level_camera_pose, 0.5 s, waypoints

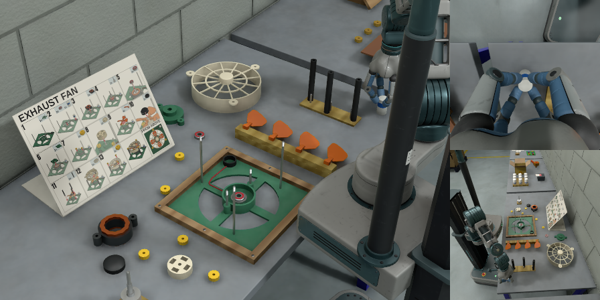R 460 1169 1702, 0 100 0, -99 0 -15, 23, tips 0 -20 156, 21 0 156, 0 21 157, -20 0 157. Base. Camera 2024, 0 63 78, 100 0 0
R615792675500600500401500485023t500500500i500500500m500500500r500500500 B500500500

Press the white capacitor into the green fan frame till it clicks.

R614787675500600500401500485008t500521488i468500479m500466477r531500479
